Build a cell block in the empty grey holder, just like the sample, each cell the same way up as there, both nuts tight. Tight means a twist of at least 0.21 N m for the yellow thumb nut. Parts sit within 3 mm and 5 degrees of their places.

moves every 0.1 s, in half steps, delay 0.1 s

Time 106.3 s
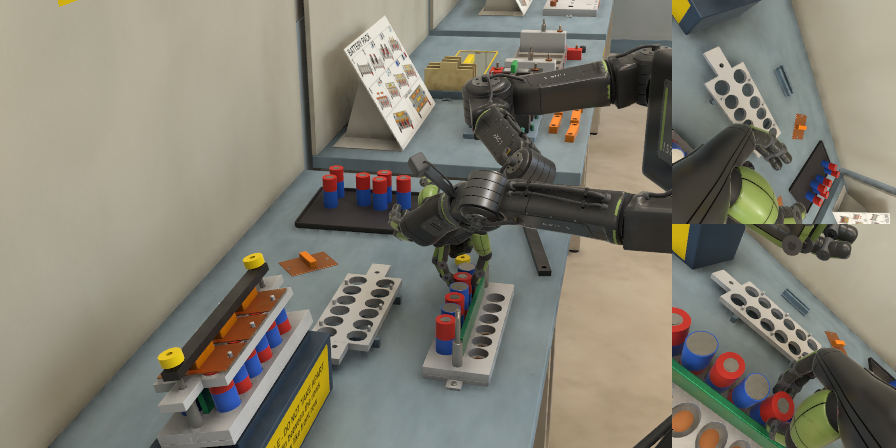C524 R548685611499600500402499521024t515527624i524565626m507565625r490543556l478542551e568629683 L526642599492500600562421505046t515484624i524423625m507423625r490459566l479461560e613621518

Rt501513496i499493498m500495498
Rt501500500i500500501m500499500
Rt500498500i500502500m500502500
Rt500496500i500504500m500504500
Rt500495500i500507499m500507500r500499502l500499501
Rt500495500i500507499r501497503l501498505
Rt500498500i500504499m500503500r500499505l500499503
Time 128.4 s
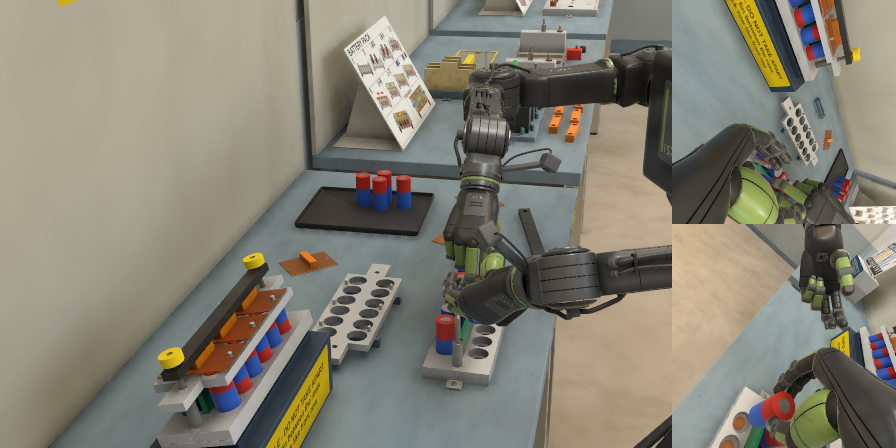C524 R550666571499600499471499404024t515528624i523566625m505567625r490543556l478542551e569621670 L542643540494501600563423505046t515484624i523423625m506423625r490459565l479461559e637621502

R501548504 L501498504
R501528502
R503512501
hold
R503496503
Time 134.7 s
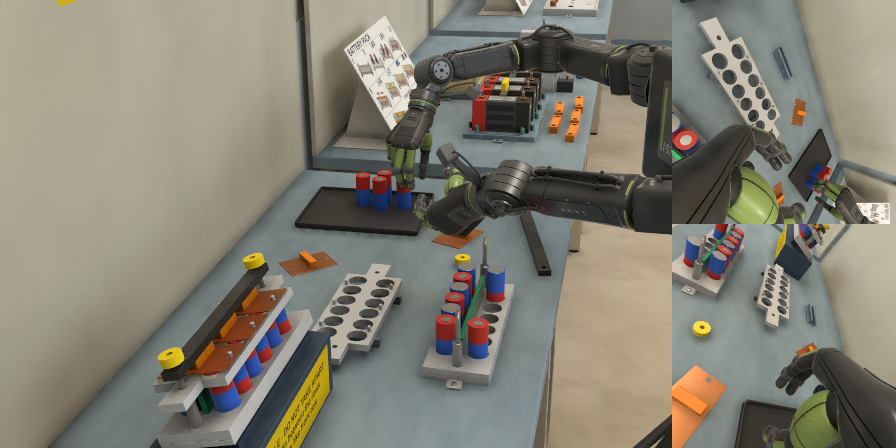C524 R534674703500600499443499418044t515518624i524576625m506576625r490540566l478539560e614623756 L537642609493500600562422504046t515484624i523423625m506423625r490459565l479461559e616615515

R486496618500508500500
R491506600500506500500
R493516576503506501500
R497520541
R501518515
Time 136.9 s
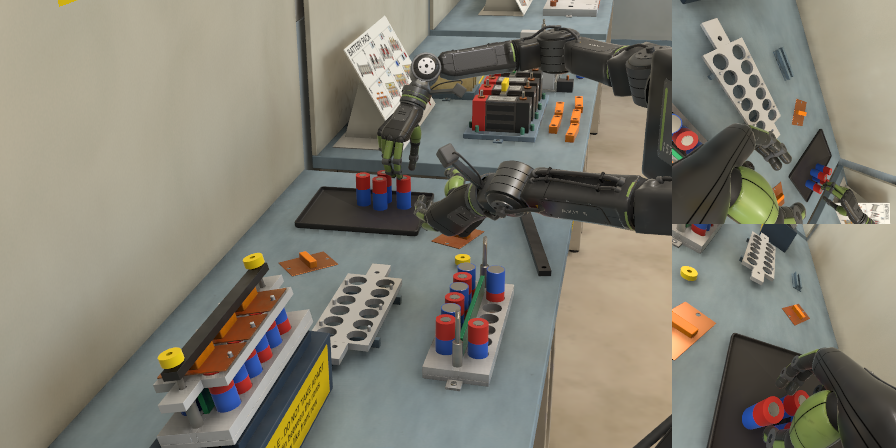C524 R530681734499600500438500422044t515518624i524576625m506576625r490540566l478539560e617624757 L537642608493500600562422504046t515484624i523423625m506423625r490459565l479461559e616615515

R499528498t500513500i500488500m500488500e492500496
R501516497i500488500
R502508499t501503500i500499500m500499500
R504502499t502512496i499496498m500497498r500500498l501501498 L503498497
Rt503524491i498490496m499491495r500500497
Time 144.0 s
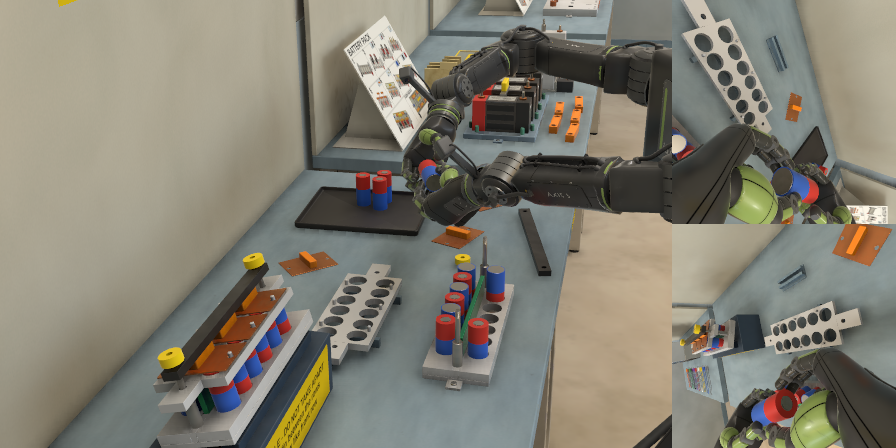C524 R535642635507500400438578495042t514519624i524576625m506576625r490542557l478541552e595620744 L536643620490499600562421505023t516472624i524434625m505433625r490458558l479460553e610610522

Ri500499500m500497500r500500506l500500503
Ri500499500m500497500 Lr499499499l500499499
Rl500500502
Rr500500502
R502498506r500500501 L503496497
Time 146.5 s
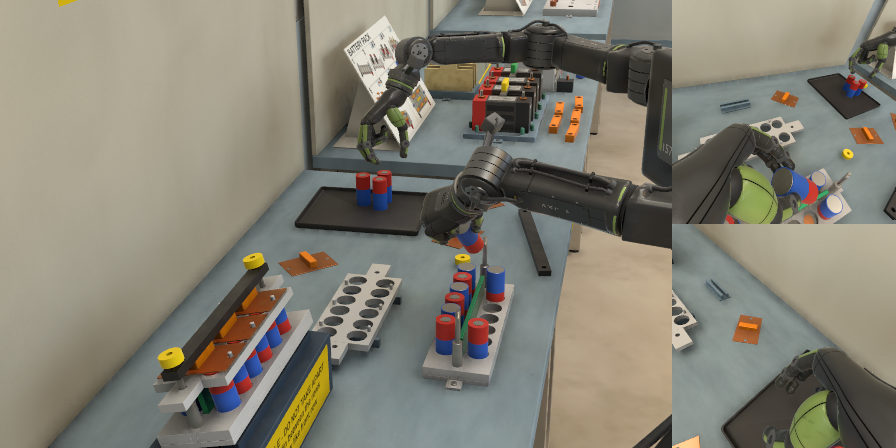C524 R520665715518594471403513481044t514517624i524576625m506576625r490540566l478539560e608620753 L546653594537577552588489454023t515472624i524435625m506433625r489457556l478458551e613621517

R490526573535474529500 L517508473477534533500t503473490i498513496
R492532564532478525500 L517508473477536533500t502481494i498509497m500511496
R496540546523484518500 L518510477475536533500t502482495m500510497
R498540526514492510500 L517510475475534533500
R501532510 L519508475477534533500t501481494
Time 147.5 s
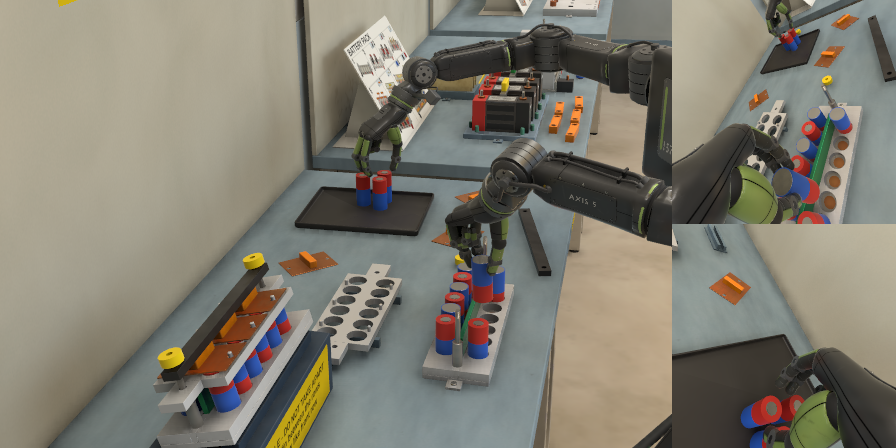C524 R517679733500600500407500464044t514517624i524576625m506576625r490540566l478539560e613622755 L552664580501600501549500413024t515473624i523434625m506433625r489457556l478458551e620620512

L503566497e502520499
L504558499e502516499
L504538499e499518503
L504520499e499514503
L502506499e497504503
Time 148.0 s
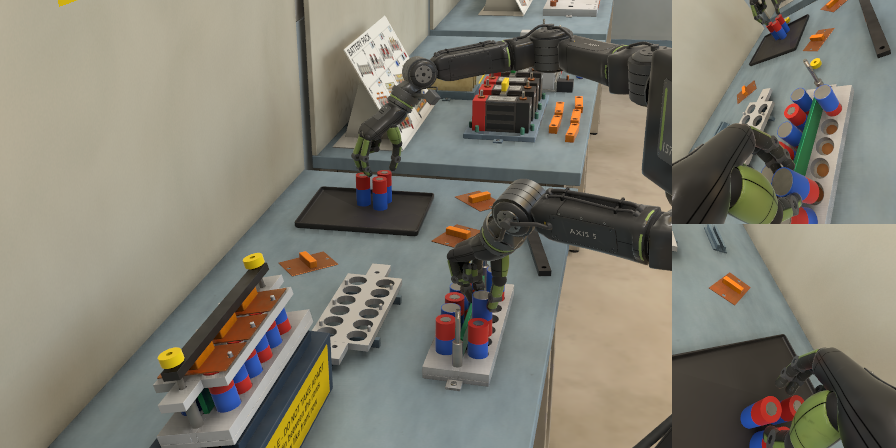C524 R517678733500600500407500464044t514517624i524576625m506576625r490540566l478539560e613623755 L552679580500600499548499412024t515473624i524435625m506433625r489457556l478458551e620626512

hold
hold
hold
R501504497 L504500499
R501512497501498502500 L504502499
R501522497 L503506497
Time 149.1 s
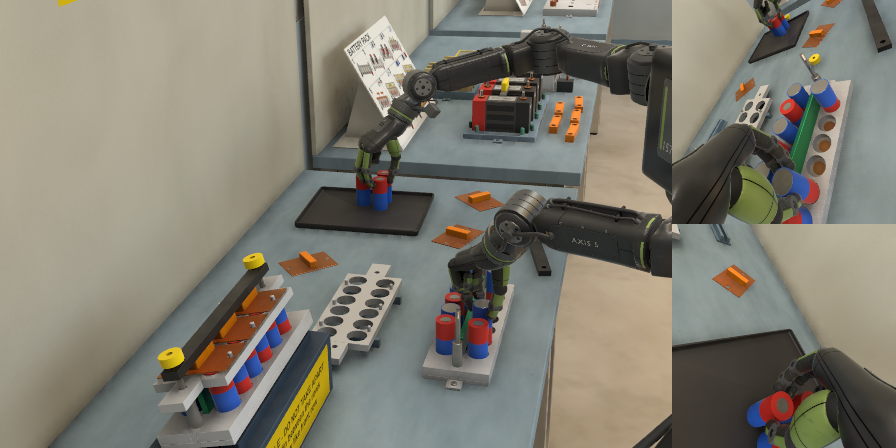C524 R516686733499600500407499463030t515524624i524568626m506568625r490540566l478539560e612624755 L552682580499600500548500413024t515473624i524435625m506433625r489457556l478458551e621628512

R504498499t501511497i499494498m500495498r500500498l500501499 L502514499
Rt503522493i498487496m499488495r500500497l501500497 L502508499
Rt504531488i497484494m499485493 L502502499
Rr500500497l501501497
R502486499t503531489i497483495m500484494r500500497l501501497
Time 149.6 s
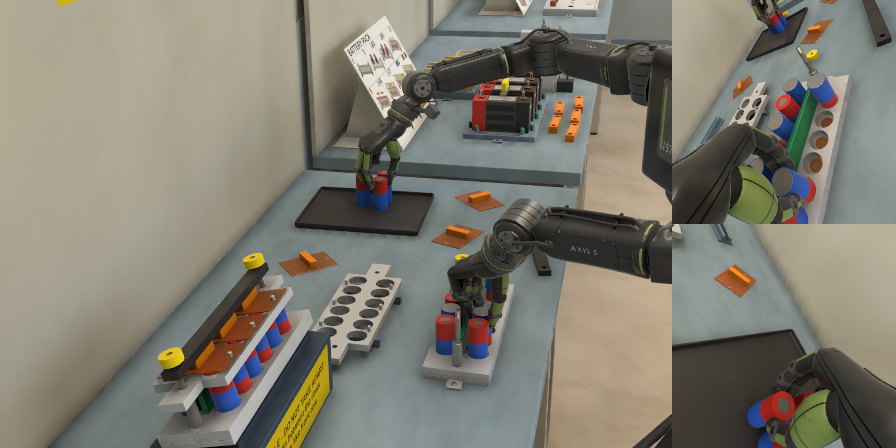C524 R516686733499600500407499463024t515527624i524565625m506566625r490540564l479539557e612624755 L552685580499600500548500412024t515473624i524435625m506433625r489457556l478458551e621630512

R502470499
R501446497i498482494r500500497l500500498
R503426497t503529489i498484494m499485494l500500498
R504418499t503526491i498486495m499487495r500501497l500500498
R504422499t502524492i498487496m499488495l500501498
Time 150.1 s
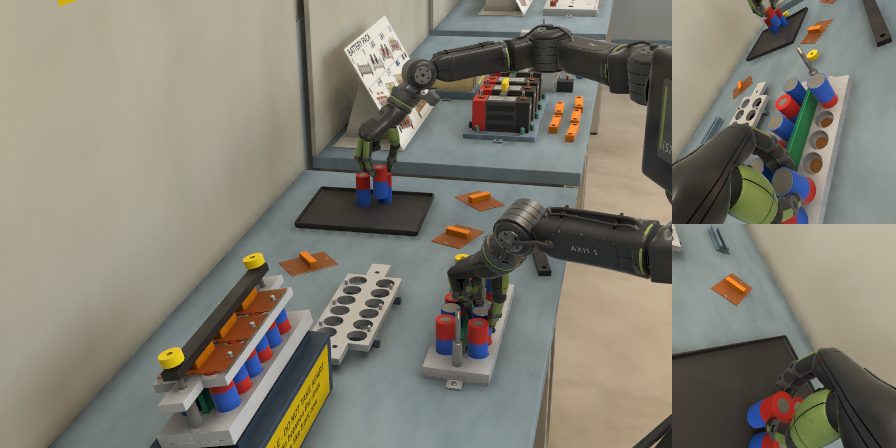C524 R516677733499600500407499463024t515527624i524565626m507565625r490540560l479540554e613622755 L552685580499600500548500413024t515473624i524435625m506433625r489457556l478458551e621630512

R501440497t502523492i498488496r500501498
R501460497t502522493m499489496l500501499
R501480497r499501499l500501499
Rr499501499
hold
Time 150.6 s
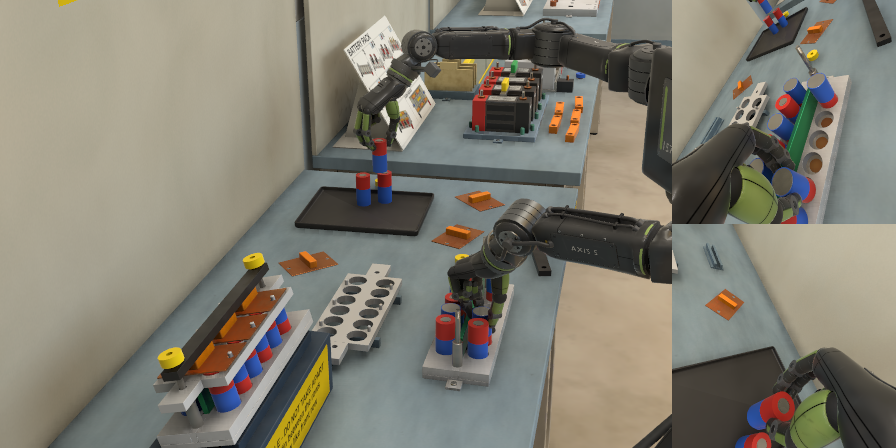C524 R516664733499600500407499463024t515526624i524565625m506565625r490541557l478541552e613620755 L552685580499600500548500413024t515473624i524435625m506433625r489457556l478458551e621630512

R504496499r500501499
R505496496t503523492 Lt501483495i498508498m500508497
R507496483 Lt500494498i499503499m500503499
R511496463 Lt500501500i500499500m500499500
R520494432500502500500t503525492i498486496m500488495 Lt500503500i501497500m500497500
R529494404t503526491m500487494e500492500 Lt500505500i500495500m500495500e498500501
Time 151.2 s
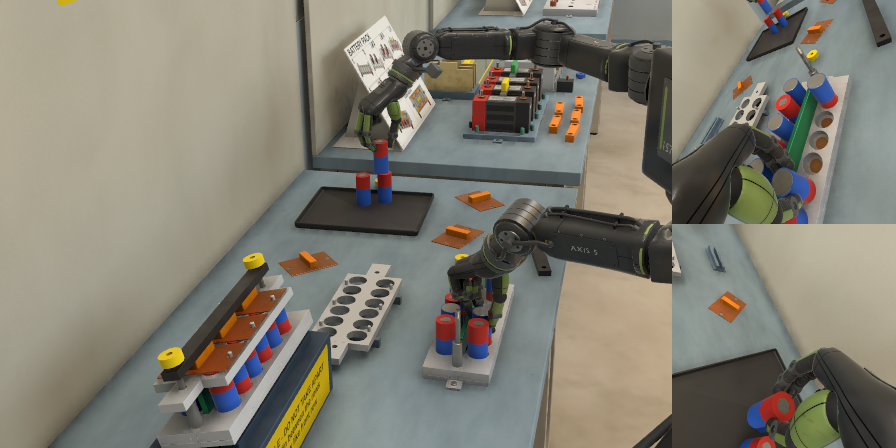C524 R517664730499600500407499463024t515526624i524565625m506565625r490542556l478542551e613620756 L552685580499600500548500412026t515474624i523434625m506432625r489457556l478458551e621630512

R534494386 Li500496500
R534492379i497486495 L504496499i500497500m500498500
R535494377500502500500 L502486499i500498500r500500503l500500503
R536494379 L501474497r500501504l500501504
R536492379t503525492i498487496m499488496 L501458497503498497500m501500500r500502507l501502506
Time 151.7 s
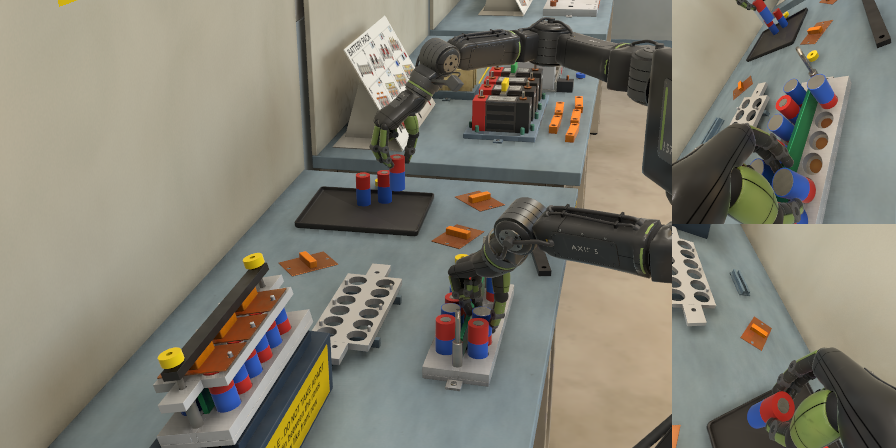C524 R525663700499600501407499464024t515526624i524565625m506565625r490542556l478542551e610619754 L552684580499600500548500413036t515479624i524429625m506428625r489457556l478458551e621629512

R536494379e443492462 L501448496506494494500t500505500i500495500m501495500l501501503
R534494379500502500500e436490454 L495450491510486486500r500500503
R535494377e431490445 L492458488516478478500r500500502l500500502
R536496379t502523493m500489495e427496433 L491470486520472470500r500500502
R534492379e429492426 L489472485522468470500
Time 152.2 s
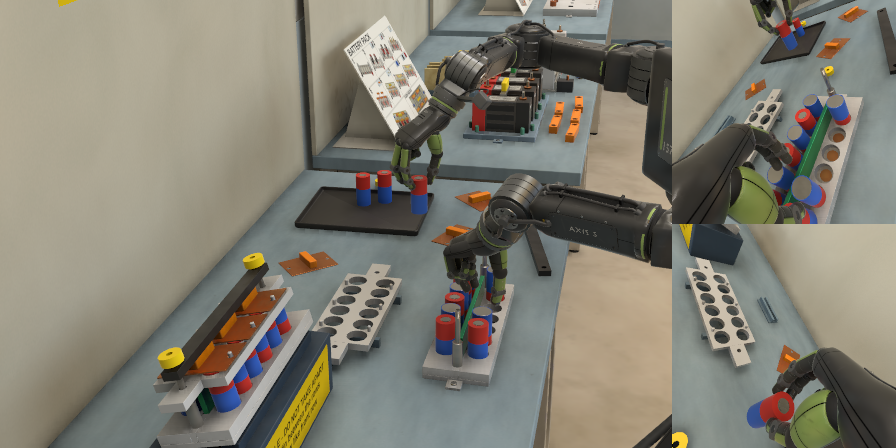C524 R534662668499600500406499465024t515526624i524565626m506565626r490542556l478542551e595618744 L551673579509599508557501418045t515483624i524423625m507423625r490459563l478460557e621626512

R534494379500502500500i498488496e429490414 L488474483523466469500e495496504
R536494381m500490496e432490402 L490476482523466467500r500501501l501501501
R536490379 L489472485522466470500
R536496381 L493480485523466467500
R535492381 L491474484523466467500e502494499
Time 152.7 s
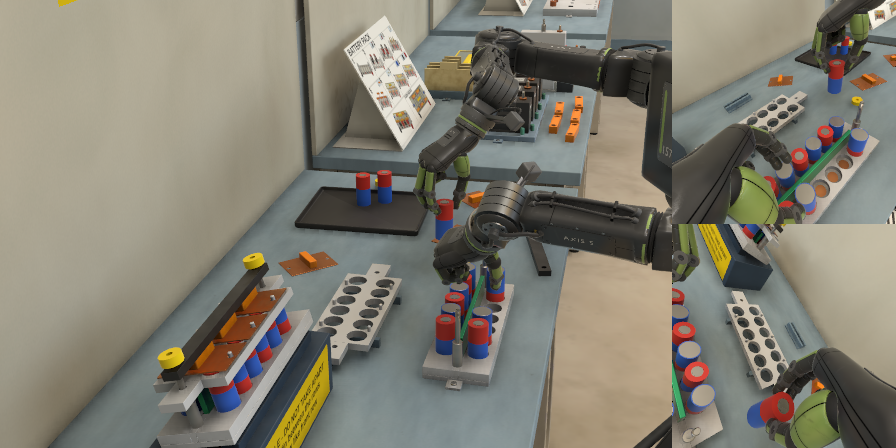C524 R543662635499600501406500466024t515526624i524564625m506565625r490543556l478542551e577615720 L549666575531589534579496439046t515484624i524423625m507423625r490460566l479461559e620626512

R535496381501502502500 L492478484523468467500
R535496381 L491478486522468470500
R533496384498502501500 L493480485521466468500
R531500397e496498392 L493476485523466467500
R527514415e502502411 L494476487523466467500
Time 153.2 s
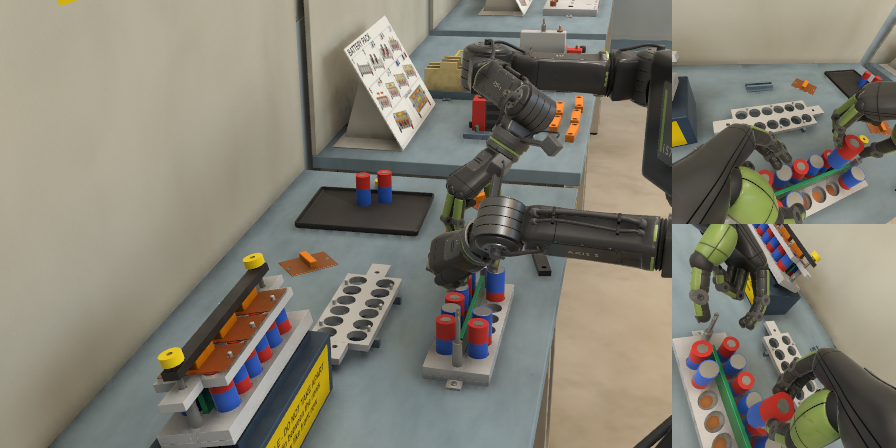C524 R551661605499600501406499467024t515526624i524564625m506565625r490542556l478542551e568614687 L546660572539570560591483461046t515484624i524423625m507423625r490460566l479461559e622625511

R517534448 L494476489522466470500
R508552479 L494478489522466470500
R503560497 L494478489523466467500
R503558501 L495478491523468467500
R501546502 L494478489523468467500
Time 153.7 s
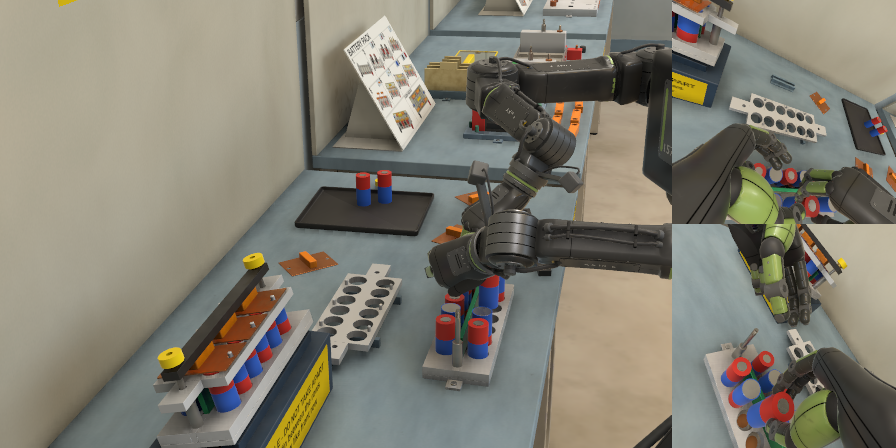C524 R556670589499600500405499468024t515526624i524564625m506565625r490542556l478542551e568619674 L544654569532542585591461485046t515484624i524423625m507423625r490460566l479461559e625625508

R501528502 L496476489523466469500
R503512503 L499476490522466470500
L499478490521468468500
L497478491522468470500e518486490
L497478492520470472500
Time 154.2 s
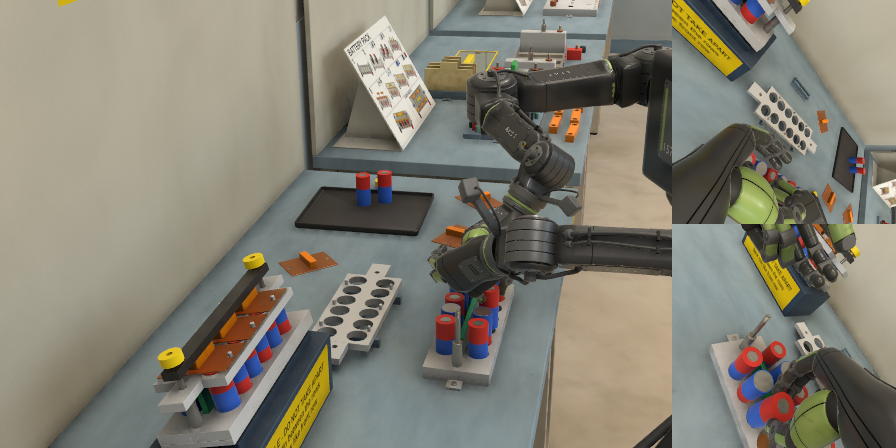C524 R556679588499600500405499468024t515526624i524564625m506565625r490542556l478542551e568624673 L541646565510513599575434501046t515484624i524423625m507423625r490460566l479461559e631624505

L499482496516478478500
L499488498510486486500
L500494500504492492500
L503496501501498497500
hold
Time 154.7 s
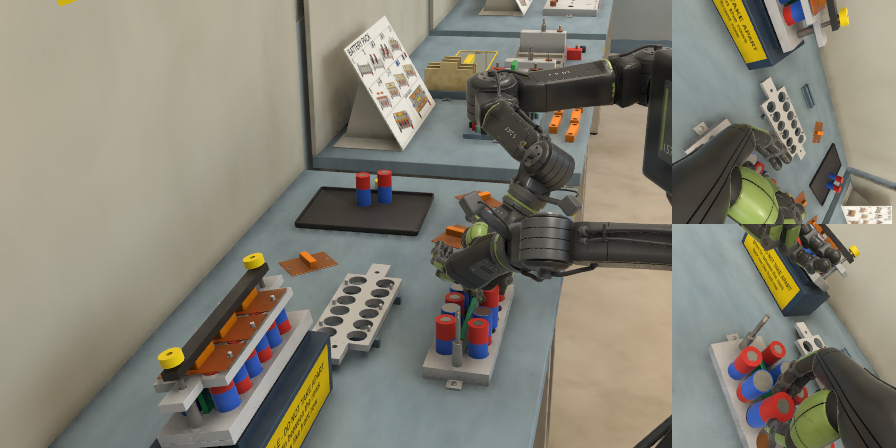C524 R556679589499600500405499468024t515526624i524564625m506565625r490542556l478542551e568624673 L540643564493500600562422504046t515484624i524423625m507423625r490460566l479461559e635622503

hold
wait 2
R501496504 L502498506
L503496508
L503496508
R501498504
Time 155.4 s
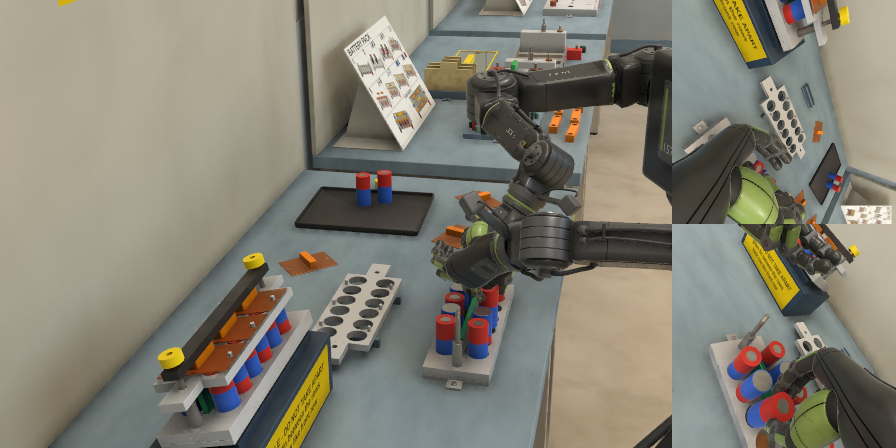C524 R556679589499600500405499468024t515526624i524564625m506565625r490542556l478542551e568624674 L540642564493499600562422504046t515484624i524423625m507423625r490460566l479461559e635622503

hold
hold
R501498502
R501500502502502499500e501496496
R499504503e501498491
R499508503e501502496
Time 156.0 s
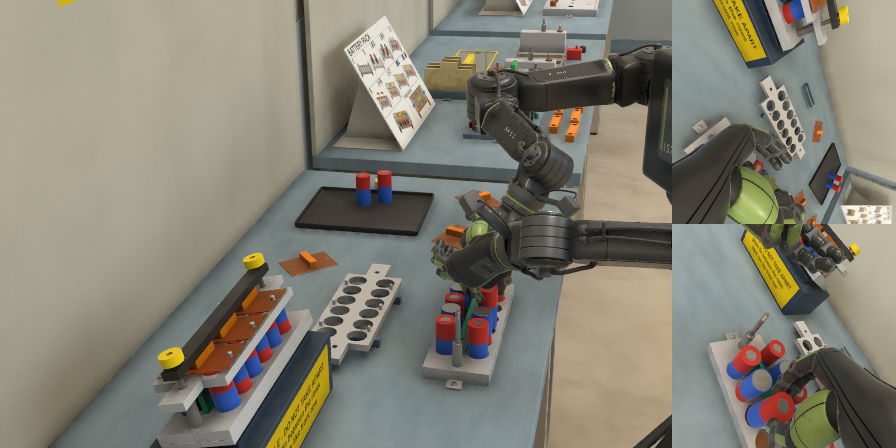C524 R555680589499600501405500468024t515526624i524564625m506565625r490542556l478542551e568624673 L540642564493499600562422504046t515484624i524423625m507423625r490460566l479461559e635622503

R499510503
R499506503
R501510502
R501514504
R503512503
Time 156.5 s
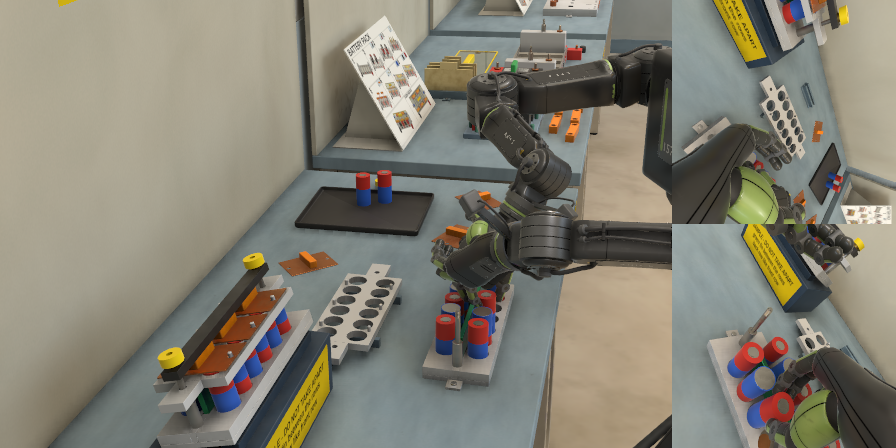C524 R555683589499600501405500468024t515526624i524564625m506565625r490542556l478542551e569625673 L540642564493499600562422504046t515484624i524423625m507423625r490460566l479461559e635622503

R503508501
R503504501
hold
hold
Rt502518495i498491497m500492497
Rt500506499i499497499m500497499
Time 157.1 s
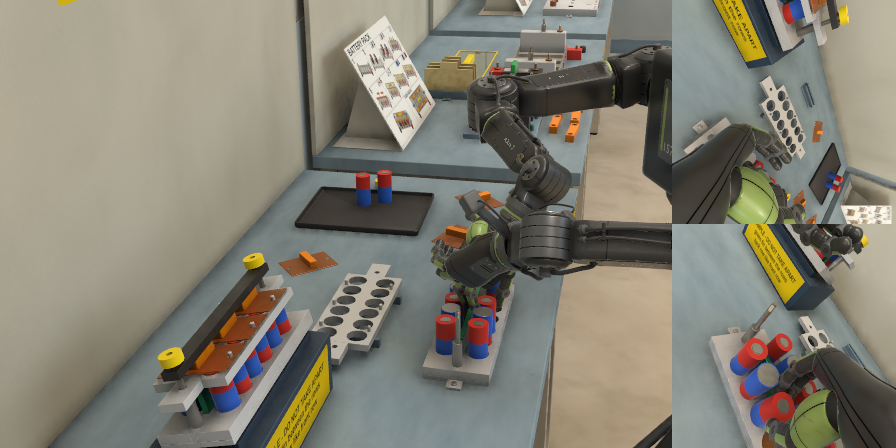C524 R555685589499600501405500468024t515526624i524564625m506565625r490542556l478542551e569627673 L540642564493499600562422504046t515484624i524423625m507423625r490460566l479461559e635622503

Rt500499500i500501500m500501500
Rt500497500i500503500m500503500
Rt500495500i500505500m500505500
Rt500494500i500508500m500508500r500500503l501498502
Rt500497500i500507500m500507500r500499504l501497503
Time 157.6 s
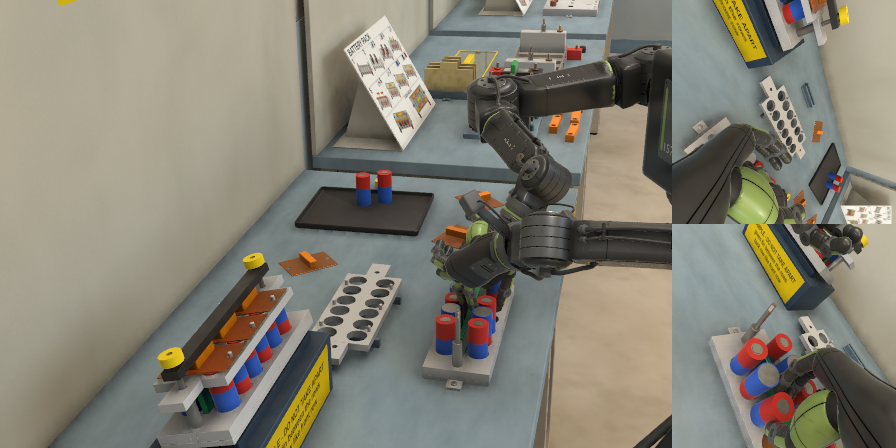C524 R555685589499600501405500468030t515522624i524568625m506568625r490542556l478542551e569627673 L540642564493499600562422504046t515484624i524423625m507423625r490460566l479461559e635622503

Rt500499500i500503500m500503500r500498507l500498506
Rt500502500r500499504l500499504
Rr500500504
Rr500500502l501500502
Rr500500502
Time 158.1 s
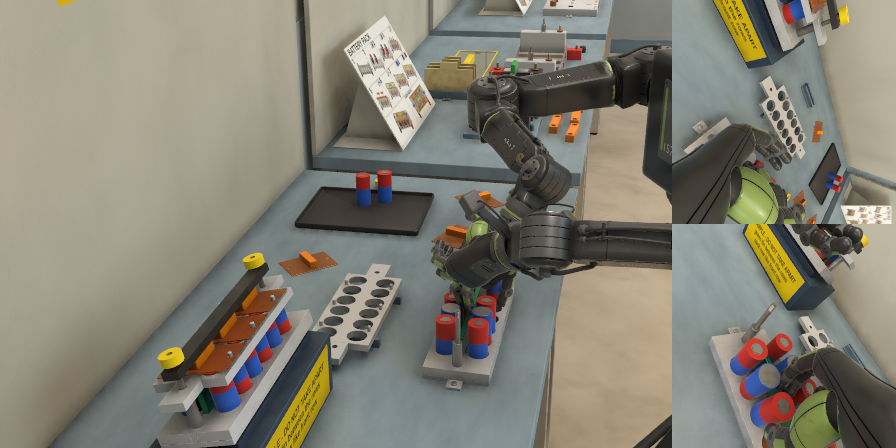C524 R555685589499600501405500468038t515521624i524573625m506573625r490541563l478539557e569627673 L540642564493499600562422504046t515484624i524423625m507423625r490460566l479461559e635622503

R501494502r500500502 L502498506
R501484502l500500502 L500498519
R500472506t500497500i500503500m500503500r500499501 L500498538
R498460520500502500500r500499501 L497496568
R491454537500506500500 L496496596
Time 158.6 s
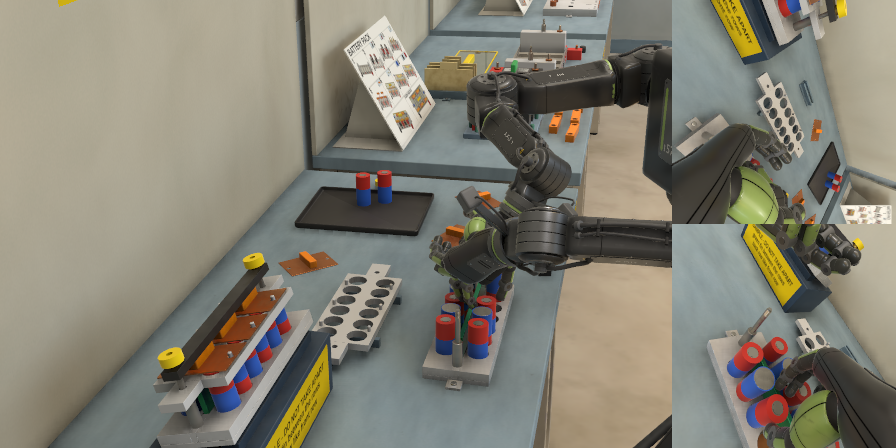C524 R555682589499600501405500468038t515521624i524573625m506573625r490541566l479539559e568625673 L540642568493499600562422504046t515484624i524423625m507423625r490460566l479461559e633622504

R481464570500510500500e494474559 L495496613e455486523
R471480598500512500500e498480585 L495496618e452482528
R468490614500514500500e503492600 L494496616e448478534
R465494619500516500500e509496604 L495498605
R465498619500516500500e517498604 L498500577
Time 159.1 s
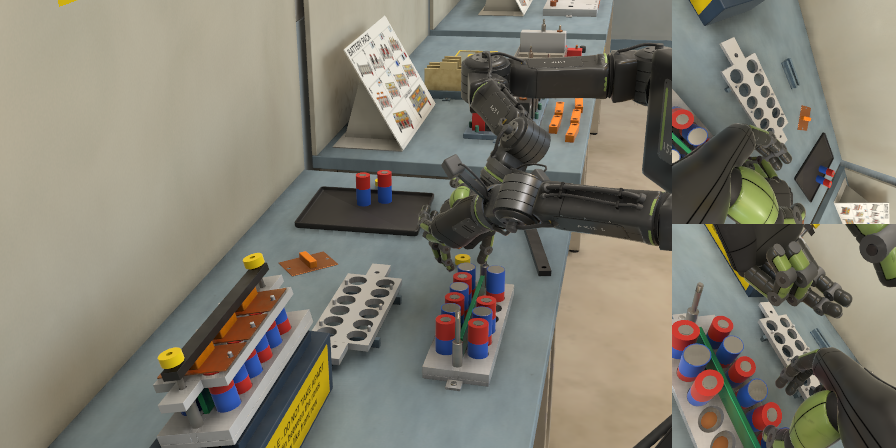C524 R548675609499600501403499477043t515518624i524576625m506576625r490540566l479539560e568620692 L537642596493499600562422504046t515484624i524423625m507423625r490460566l479461559e622618511

R465494619500514500500e526498603 L501496548
R467496618500514500500e534498598 L501498523
R467496618500516500500e540500596 L503498508
R465496619502516499500e544500589
R465496619500516500500e553498584
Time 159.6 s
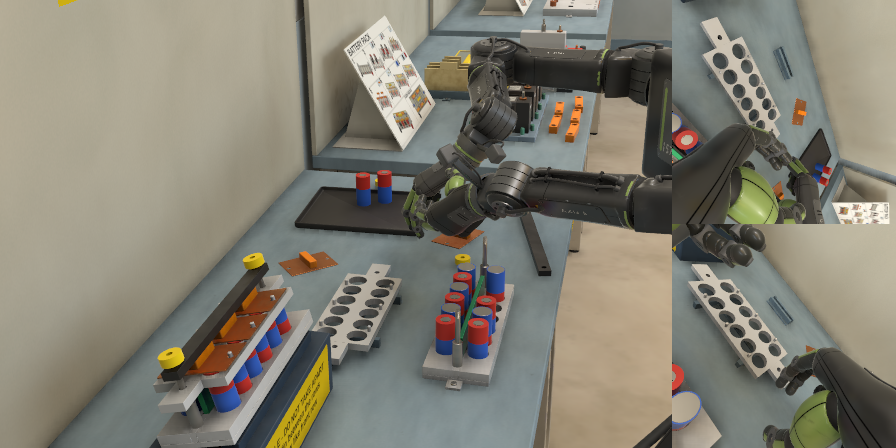C524 R538674644499600500400499493043t515518624i524576625m506576625r490540566l479539560e576620719 L537642608493499600562422504046t515484624i524423625m507423625r490460566l479461559e616614515

R465496619500516500500e552500574
R465496619500516500500e554500567
R463494618500514500500e553500558
R465496617500514500500e553500552
R465496617500516500500e548500543
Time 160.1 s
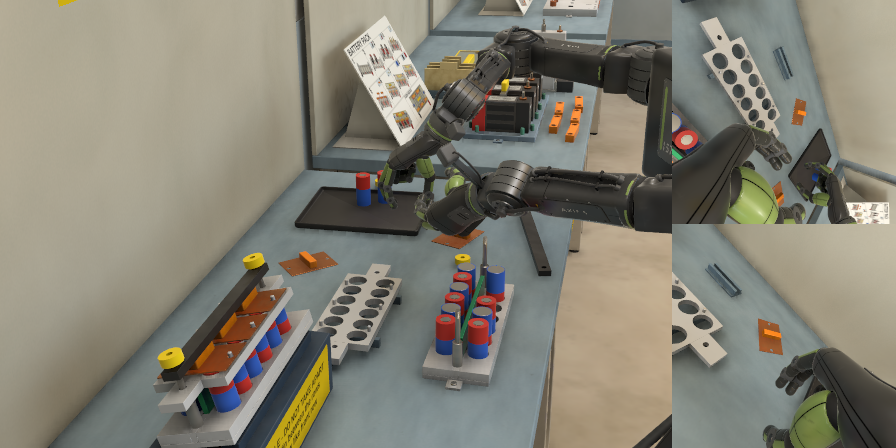C524 R529674673499600500400499506043t515518624i524576625m506576625r490540566l479539560e591619740 L537642608493499600562422504046t515484624i524423625m507423625r490460566l479461559e616614515

R465494617501516502500e544500536
R467494616501516502500e542500530
R467496618500516500500e533500523
R465496619500516500500
R465494617501516502500
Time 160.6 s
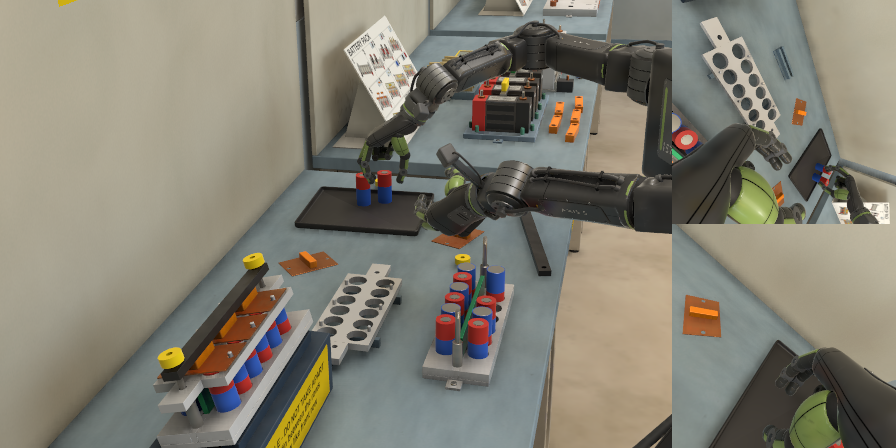C524 R519673706500600500402500520043t515518624i524576625m506576625r490540566l479539560e603619750 L537642609493499600562422504046t515484624i524423625m507423625r490460566l479461559e616614515

R466494614501516502500
R467496610501514502500
R474504593503512501500
R482516567503510501500
R490520535
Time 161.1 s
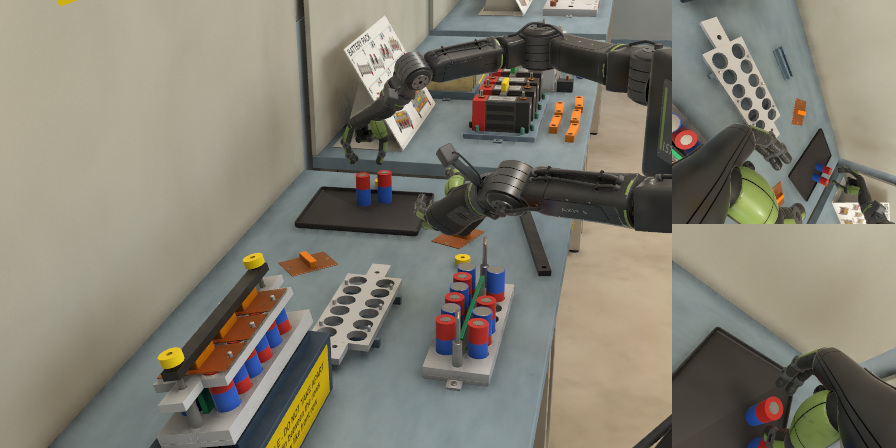C524 R509674736499600500406499533043t515518624i524576625m506576625r490540566l479539560e606620752 L537642609493500600562422504046t515484624i524423625m507423625r490460566l479461559e616614515

R497516511
R502508499500500500500
hold
hold
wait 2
R503496497 L503498497
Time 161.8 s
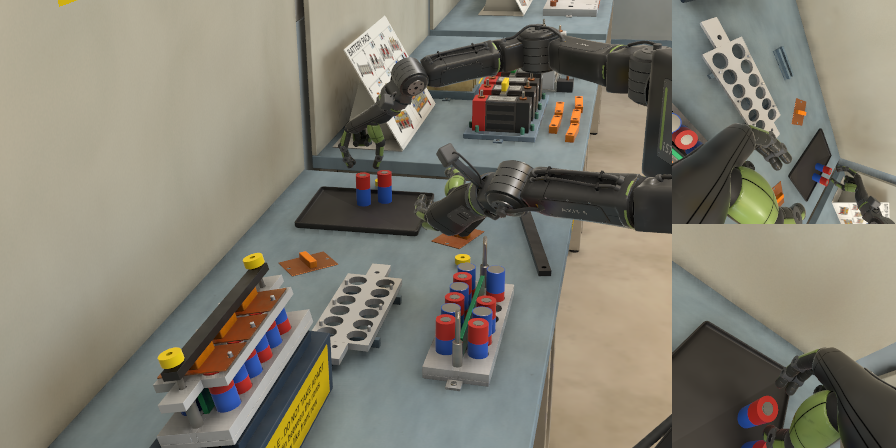C524 R508678741499600500406499535043t515518624i524576625m506576625r490540566l479539560e606621752 L537642609493499600562422504046t515484624i524423625m507423625r490460566l479461559e616614515

R503496495 L503498495
L503498495
hold
hold
R501504497
R501514497
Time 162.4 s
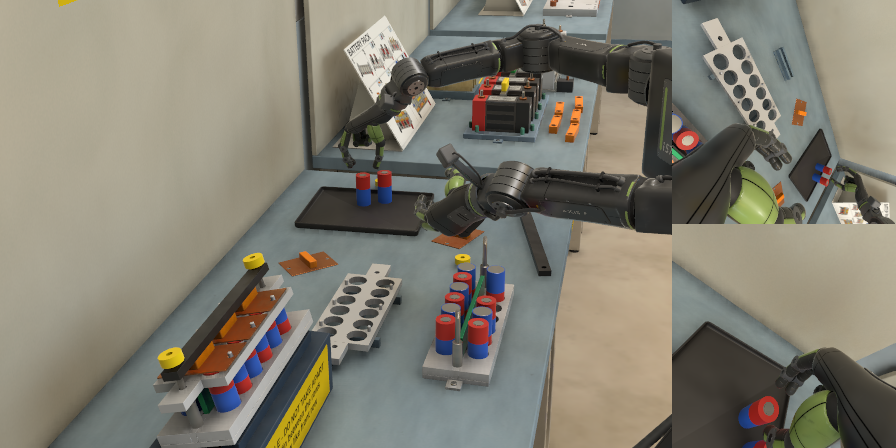C524 R508678740499600500406499535043t515518624i524576625m506576625r490540566l479539560e606621751 L537642608493499600562422504046t515484624i524423625m507423625r490460566l479461559e616615515

R501526497e492500496
R501534497t500507500i500494500m500494500
R499528496t500513500i500488500m500488500
R501520497i500488500m500488500
R504508499t500503499i499498499m500498499
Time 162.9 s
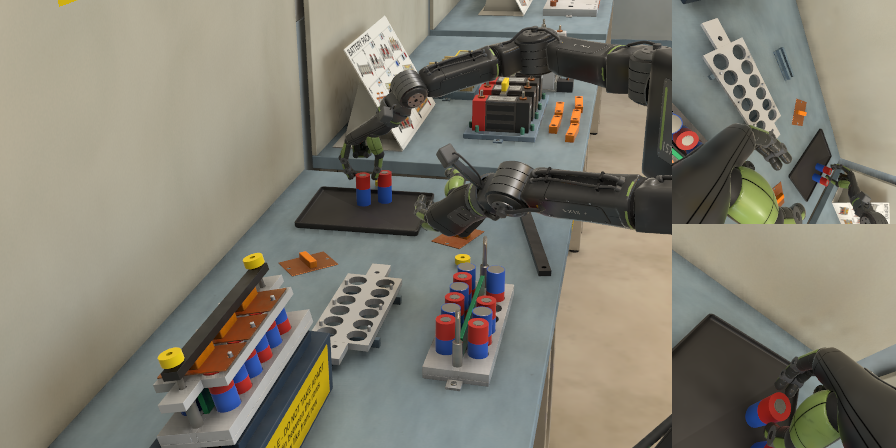C524 R507685740499600500406499535032t515524624i524571626m506571626r490540566l479539560e604622751 L537642608493499600562422504046t515484624i524423625m507423625r490460566l479461559e616615515

Rt501513496i499497498m500496497r500500498l500500498
Rt502525492i498492497m500490495r500500497l501500497
R502498499t503530489i498486496m499485494
Rt502528489r500500497l501501497
R502496499t502526491r500500497
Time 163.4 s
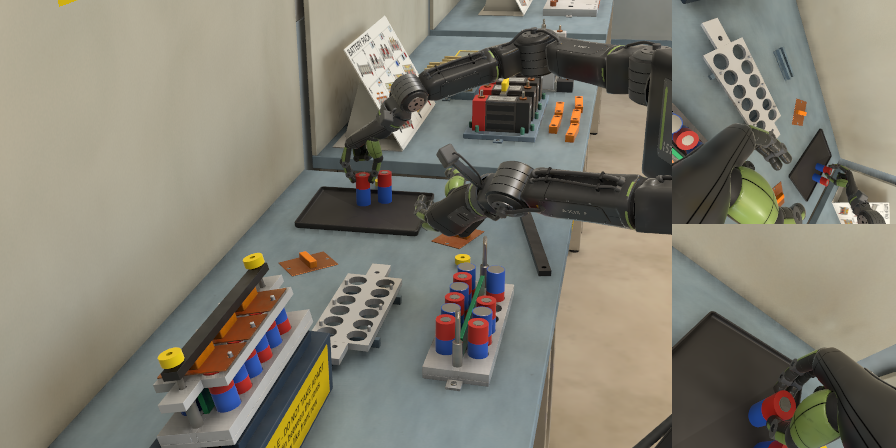C524 R507686740499600500406499535024t516529624i524567625m506569625r490540564l479539557e604623750 L537642608493499600562422504046t515484624i524423625m507423625r490460566l479461559e616615515

R502482499t501519494i499490498m500488496l501500498
R502464499r500500497l500500498
R501434497t501521493i499489497l500500498
R504410494498500501500t501520493i499490497r500501497l500500498
R506404481493502498500t501523492i498489496m500487495l500501498
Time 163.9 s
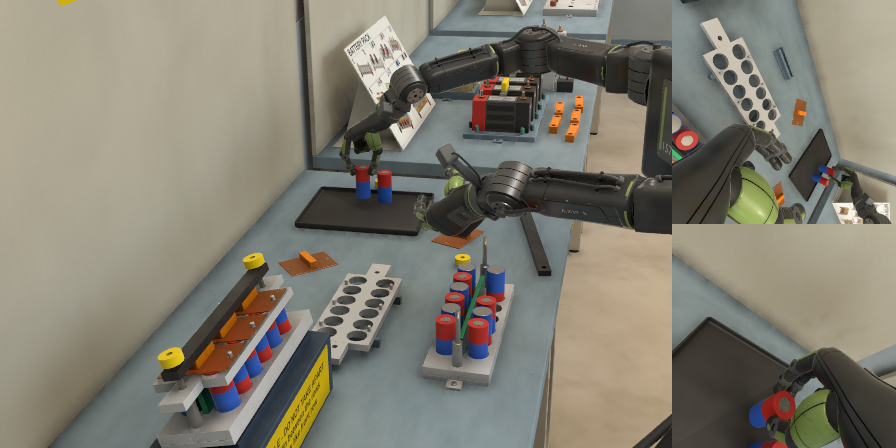C524 R507679740500600500406499535024t515528624i524566625m506568625r490540560l479540554e605621751 L536642608493500600562422504046t515484624i524423625m507423625r490460566l479461559e616615515

R511416465486504496500t502526490i498487496m500485494r500501498
R517438437474506492500t502529489i498486496m500484494
R524458412462508487500r499501499l500501499e491486492
R527470396455510485500e491488492
R530472393453512486500r499501499l500501499
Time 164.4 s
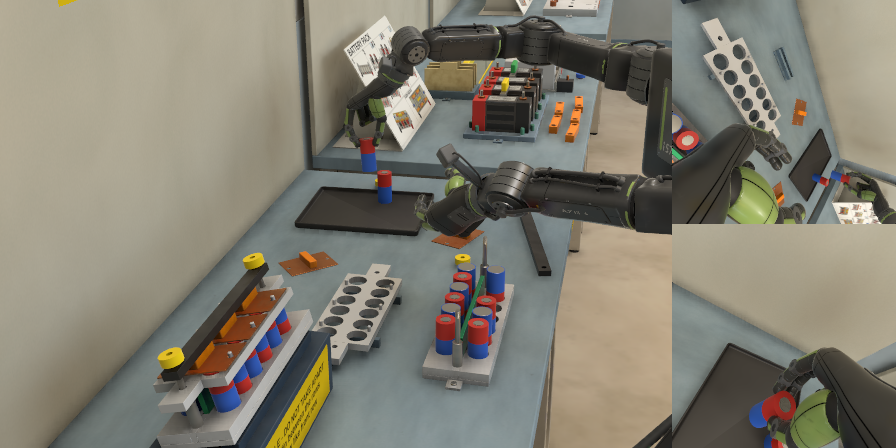C524 R510662730503599485408509538024t515529624i524566625m506568625r491541557l479541552e605617751 L537642608493499600562422504046t515484624i524423625m507423625r490460566l479461559e616615515

R531474391453512484500
R531476391453510484500
R533480388453510484500t504528489i497488496r500501499
R533480388451512485500
R533478388451512485500e494502496
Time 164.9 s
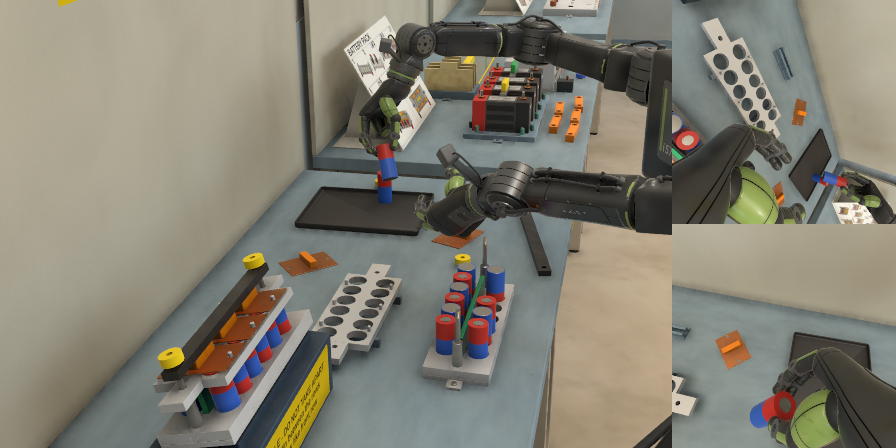C524 R519654696513580441416541536024t514529624i524565625m506568625r490542556l478542551e603617750 L537642608493499600562422504046t515484624i524423625m507423625r490460566l479461559e616615515

R531478391451512487500
R533480388451512487500
R533482388453512484500
R532480386453512484500
R532482386451512485500
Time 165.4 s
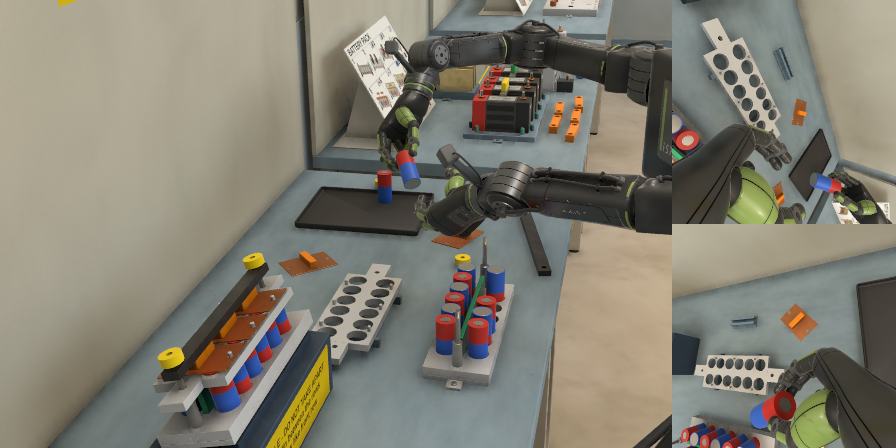C524 R527648665514544411427565521024t514529624i523566625m506568625r490543556l478542551e601619748 L537642608493499600562422504046t515484624i524423625m507423625r490460566l479461559e616615515

R533484390453512486500e480512485
R532484399456510487500
R525486422465508490500
R515492451479506494500
R507494477491504499500
